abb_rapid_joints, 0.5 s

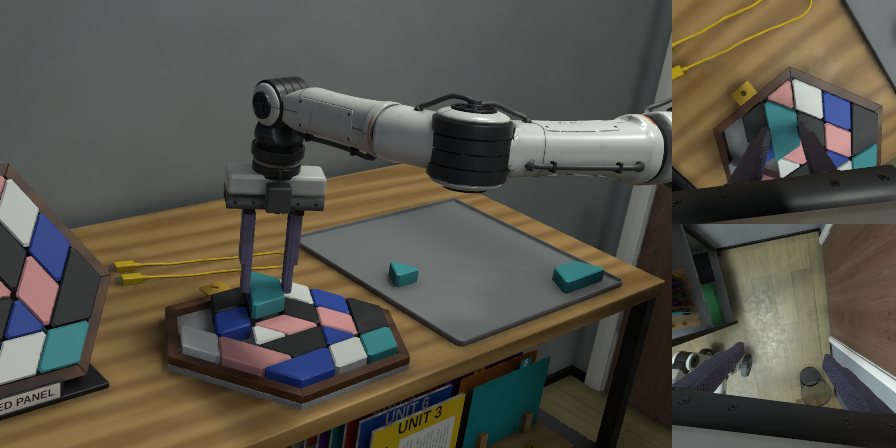R joints -40 125 36 75 118 -88 6, 483 -473 226, 0 0 -100, 0 -100 0, 128. L joints 61 94 -69 76 -86 83 -30, 326 663 66, 0 -1 -100, -20 -98 1, 46. Torso joints 328. Base. Camera -821 1101 692, 83 -39 -39, -37 -92 11
T_ROB_R: MoveAbsJ [-40.1,125.0,36.0,74.8,117.6,-88.1,6.3], vmax, fine, tool0;
T_ROB_R: g_MoveTo 128.0;
T_ROB_L: MoveAbsJ [61.0,94.3,-69.0,75.7,-85.7,82.9,-29.9], vmax, fine, tool0;
T_ROB_L: g_MoveTo 45.5;
Set_torso [328.3];
Set_base [0.0,0.0,0.0];

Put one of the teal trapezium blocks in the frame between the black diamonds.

T_ROB_L: MoveAbsJ [59.1,93.7,-70.8,75.2,-84.8,79.4,-30.1], vmax, fine, tool0;
T_ROB_L: g_MoveTo 60.5;
Set_base [-0.2,0.0,0.0];
